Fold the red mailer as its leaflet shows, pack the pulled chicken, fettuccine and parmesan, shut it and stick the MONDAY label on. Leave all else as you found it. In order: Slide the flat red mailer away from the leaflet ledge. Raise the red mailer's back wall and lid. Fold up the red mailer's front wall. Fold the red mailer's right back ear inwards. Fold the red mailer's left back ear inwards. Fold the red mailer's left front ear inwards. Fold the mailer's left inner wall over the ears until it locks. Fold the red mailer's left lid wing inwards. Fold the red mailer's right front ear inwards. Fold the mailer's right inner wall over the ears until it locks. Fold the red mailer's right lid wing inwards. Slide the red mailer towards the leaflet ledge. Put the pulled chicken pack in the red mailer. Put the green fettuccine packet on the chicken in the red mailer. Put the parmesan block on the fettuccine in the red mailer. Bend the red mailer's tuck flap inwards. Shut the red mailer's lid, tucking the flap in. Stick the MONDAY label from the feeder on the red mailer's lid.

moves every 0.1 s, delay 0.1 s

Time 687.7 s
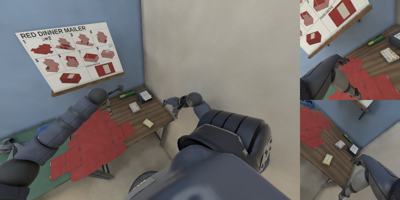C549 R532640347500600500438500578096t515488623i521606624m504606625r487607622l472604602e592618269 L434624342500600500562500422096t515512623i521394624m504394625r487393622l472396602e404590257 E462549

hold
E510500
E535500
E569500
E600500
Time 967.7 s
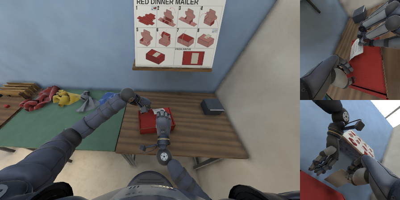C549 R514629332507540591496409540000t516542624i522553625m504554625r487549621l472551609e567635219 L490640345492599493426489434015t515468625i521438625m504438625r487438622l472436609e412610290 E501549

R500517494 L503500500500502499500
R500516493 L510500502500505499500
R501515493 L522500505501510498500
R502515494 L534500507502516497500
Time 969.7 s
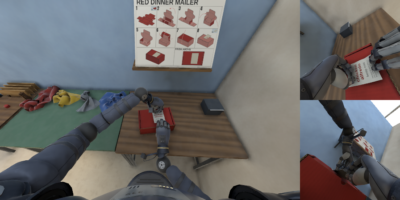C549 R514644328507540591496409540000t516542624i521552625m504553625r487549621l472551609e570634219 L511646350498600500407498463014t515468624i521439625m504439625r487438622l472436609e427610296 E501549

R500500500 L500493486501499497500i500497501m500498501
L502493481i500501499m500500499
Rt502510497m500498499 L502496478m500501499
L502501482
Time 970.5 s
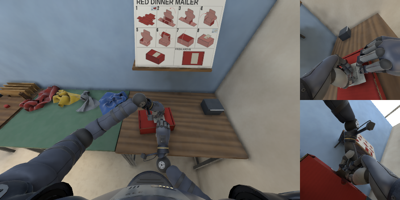C549 R514644328507540591496409541000t516541624i521552625m504554625r487549621l472551609e570634219 L512646340502600501407502462015t516468625i521438625m504438625r487438622l472436609e423614291 E501549

L500510500
L500510500t499500499
Lt498500499
hold
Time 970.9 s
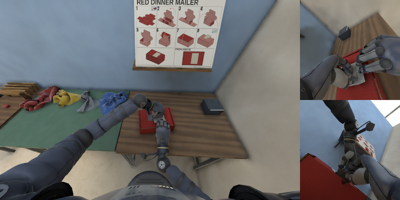C549 R514644328507540591496409541000t516541625i521552625m504553625r487549621l472551609e570634219 L513646340502600501407502462016t516469624i521438625m504438625r487438622l472436609e424614291 E501549

hold
Rt501512496 Lt499498500i500502500
R500500501 Lt500493499i500504499m500501500
Lt500490497i500506498m500502499
Lt500490497
L500509500t500491498
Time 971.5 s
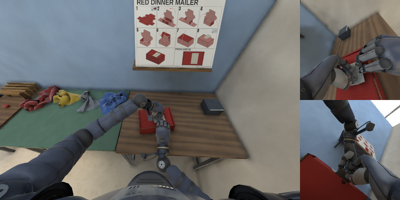C549 R514644328507540591496409540000t516541625i521552625m504553625r487549621l472551609e570634220 L513647341502600501407502462007t516464622i521444624m504440624r487438622l472436609e424614291 E501549

R501501501
Lm500500501
hold
hold
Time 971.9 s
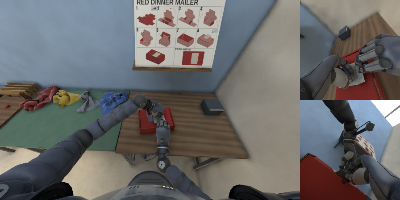C549 R514644328507540591496409540000t516541625i521552625m504553625r487549621l472551609e570634220 L513647341502600501407502462002t516460622i521444623m504441623r487438622l472436609e423614291 E501549

Rt500508497i499495498m500499500 Lt500499500i500499501
Rt500502499i500499499 Lt499501501i500498501m500499501
Rt500499500i500501500m500501500r500501500l500501500 Lt499503501i500497501
Rt500498500i500502500m500503500r500503500l500503500 Lt499504501i500496501m500498501
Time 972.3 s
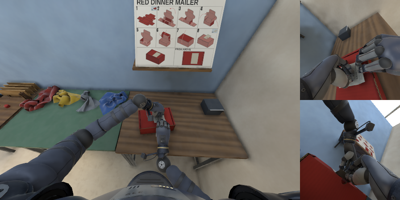C549 R514644328507540591496409540000t516540625i521553625m504554625r487549621l472551609e570634220 L513647340502600501407502462002t516460622i521444624m504441624r487438622l472436609e423614291 E501549

Rt500497500i500504500m500504500r500505500l500504500 Lt499505501i500496501
Rt500494500i500505500m500505500r500506500l500506500 Lt499506502
Rt499492500i500506500m500504500r500509501l500507500 Li500495502
Rt498493500l500507500
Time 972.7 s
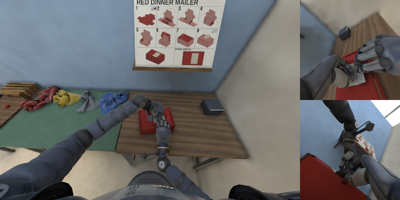C549 R514644328507540591496409540009t516535625i521558625m504559625r487557621l472558609e570634220 L513647340502600501407502462003t516461622i521444624m504441623r487438622l472436609e423614291 E501549

Rt498495500l500506500
R500501501t498495500i500501501r500502500
hold
Rt498495500m500501500 Lt499506502
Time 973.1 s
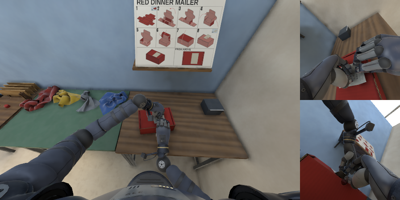C549 R514644328507540591496409540012t516533624i521561626m504560625r487561622l472563609e570634220 L513647340502600501407502462003t516461622i521444624m504441624r487438622l472436609e423614291 E501549

R501502500499500500500
R500501499495500500500 Lt499507502
R500499497490500499500t498495501
R500498497484501498500t498496501e493498485
